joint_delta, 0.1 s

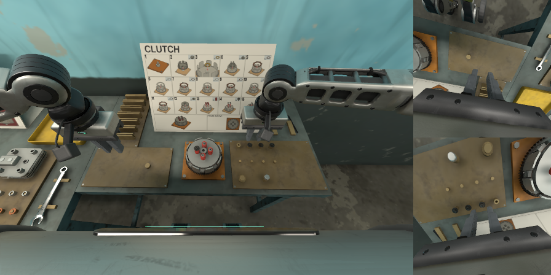R joints 78 44 -96 114 76 -80 72, 380 -156 71, 0 0 -100, 1 100 0, 24. L joints 64 71 -72 135 80 -92 62, 306 250 133, 0 0 -100, 1 100 0, 22. Torso joints 439. Base. Head 0 57. Camera 110 0 489, 54 0 -84, 0 -100 0

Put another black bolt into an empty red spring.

R498499499499498501500500 B500500500 E500499
